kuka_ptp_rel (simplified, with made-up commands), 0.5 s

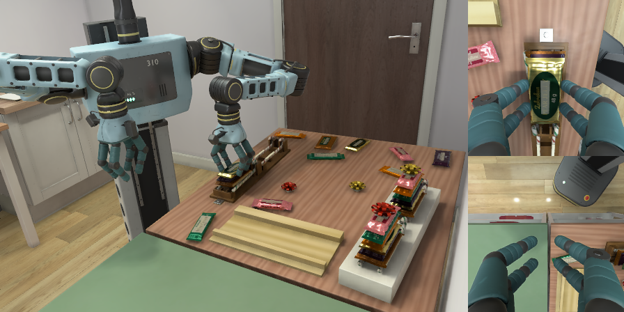R joints 120 45 -111 118 -71 82 127, 402 -143 171, 0 0 -100, -51 86 0, 22, tips 18 -19 131, 19 19 131, -19 19 131, -19 -20 131. L joints 61 53 -69 132 -106 99 -75, 347 154 69, 1 0 -100, -87 -50 -1, 40, tips 18 27 130, 19 -29 131, -19 -29 131, -19 27 131. Torso joints 643. Base. Camera 1232 -274 544, -82 40 -41, 47 88 -8

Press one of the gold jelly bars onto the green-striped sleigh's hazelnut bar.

R: PTP_REL {A1 0.06, A2 0.05, A3 0.02, A4 0.12, A5 0.01, A6 0.01, A7 0.08}
R: GRIP(22.4)
L: PTP_REL {A1 0.57, A2 -0.06, A3 0.55, A4 0.29, A5 0.91, A6 0.63, A7 0.31}
L: GRIP(51.4)
L: SET_thumb({thumb_x 0.0, thumb_y 13.5, thumb_z 1.6})
L: SET_index({index_x 0.0, index_y -18.7, index_z 2.7})
L: SET_middle({middle_x 0.0, middle_y -18.9, middle_z 2.6})
L: SET_ring({ring_x 0.0, ring_y 18.6, ring_z 3.2})
